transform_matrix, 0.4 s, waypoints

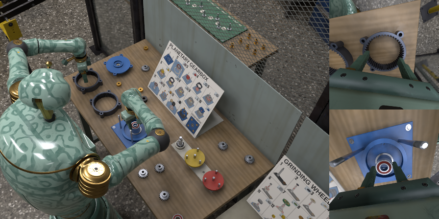R 437 50 58, 0 -1 -100, -100 8 0, 46. L 435 480 73, -1 0 -100, 48 88 0, 80. Base. Camera -122 -803 1511, 40 45 -80, 75 -66 0
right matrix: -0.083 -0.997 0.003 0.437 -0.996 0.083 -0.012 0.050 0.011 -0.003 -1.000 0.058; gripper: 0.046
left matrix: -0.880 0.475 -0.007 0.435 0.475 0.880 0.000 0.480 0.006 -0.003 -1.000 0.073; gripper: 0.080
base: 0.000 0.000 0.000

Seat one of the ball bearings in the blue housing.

right matrix: -0.092 -0.996 0.003 0.437 -0.996 0.092 -0.010 0.049 0.010 -0.004 -1.000 0.049; gripper: 0.035
